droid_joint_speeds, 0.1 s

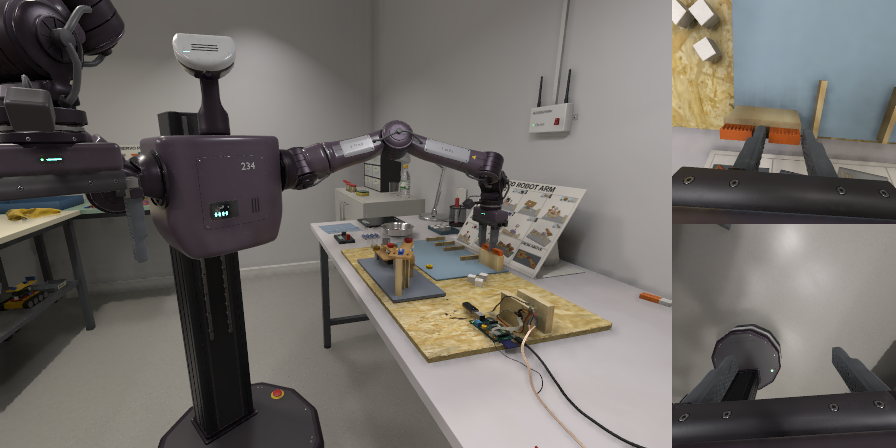R joints -12 139 27 106 -81 48 128, 425 -323 298, 0 0 -100, 0 -100 0, 110. L joints -58 123 3 44 -54 52 142, 422 713 81, 0 0 -100, -87 49 0, 41. Torso joints 590. Base. Camera 847 -339 410, -72 66 -23, 68 73 -3

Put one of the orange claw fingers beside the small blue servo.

[0.00, 0.00, 0.00, 0.00, 0.00, 0.00, 0.00, 0.00, 0.00, 0.00, 0.00, 0.00, 0.00, 0.00, 0.00, 0.99, 0.000, 0.000, 0.000, 0.00]
